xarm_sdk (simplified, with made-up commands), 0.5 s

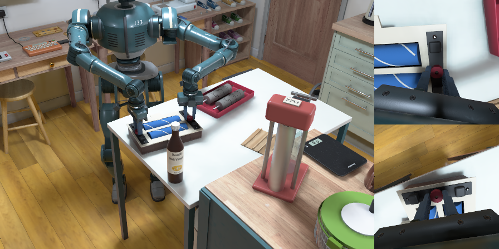R 524 42 73, 0 0 -100, -92 -39 0, 28. L 437 278 72, 0 -1 -100, -8 100 -1, 27. Base. Camera 1961 92 1099, -81 9 -57, 10 99 2
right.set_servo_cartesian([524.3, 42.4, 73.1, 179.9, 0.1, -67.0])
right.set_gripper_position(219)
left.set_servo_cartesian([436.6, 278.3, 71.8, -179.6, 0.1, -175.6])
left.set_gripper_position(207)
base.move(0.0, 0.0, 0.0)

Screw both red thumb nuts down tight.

right.set_servo_cartesian([524.2, 42.4, 73.2, 179.9, 0.1, -84.2])
right.set_gripper_position(0)
left.set_servo_cartesian([435.8, 277.7, 71.8, -179.7, 0.1, -192.8])
left.set_gripper_position(0)
base.move(-0.1, 0.0, 0.0)
